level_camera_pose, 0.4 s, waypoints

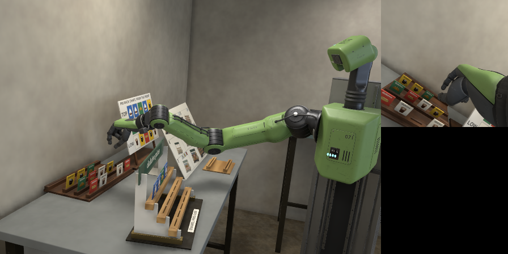R -261 376 1216, -37 90 24, -84 -43 31, 0, tips 20 41 124, 20 67 126, 5 34 76, -9 33 67. Base. Camera 552, 2 23 97, 100 -7 0
R435594554463590524416457531000t500500500i500500500m500500500r500500500 B500500500

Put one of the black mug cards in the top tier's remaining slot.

R427608576471586541411460520000t501500500m500499501r500499499
